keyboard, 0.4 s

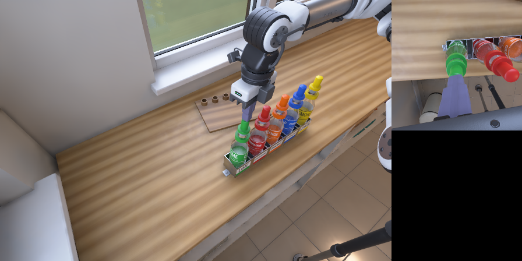R 121 388 379, 0 100 0, 74 0 67, 0. Base. Camera 661, -3 76 65, 100 4 0

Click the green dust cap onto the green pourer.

> d24 r51 s36 z58
